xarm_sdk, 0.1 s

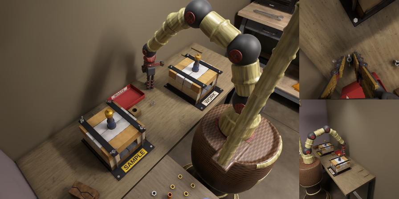R 633 16 22, 0 0 -100, -90 43 0, 26. Base. Camera -110 685 981, 50 -45 -74, -67 -74 0
arm.set_servo_cartesian([633.5, 15.8, 21.9, 180.0, 0.0, -115.7])
arm.set_gripper_position(164)
base.move(0.0, 0.0, 0.0)

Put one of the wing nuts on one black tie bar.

arm.set_servo_cartesian([633.4, 15.8, 21.9, 180.0, 0.1, -115.7])
arm.set_gripper_position(42)
